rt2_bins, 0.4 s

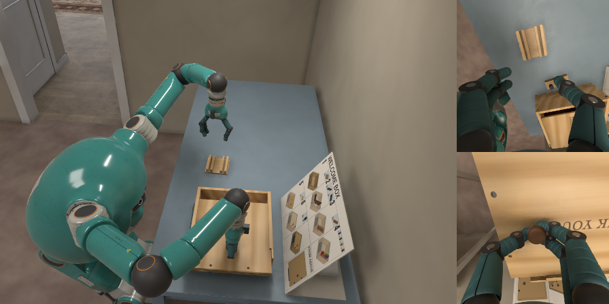R 506 -163 110, -3 3 -100, -5 100 3, 2, tips 0 -9 142, 12 13 145, -12 8 144. L 379 303 208, -1 1 -100, 97 -26 -1, 69, tips 0 44 146, 12 -42 147, -12 -42 147. Base. Camera 555 -870 1090, -8 77 -63, 99 13 4

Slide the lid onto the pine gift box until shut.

0 128 132 128 128 128 128 255 128 128 128 128 128 128 128 128 128 128 128 128 128 128 128 115 128 128 128 128 128 128 128 128 128 128 128 128
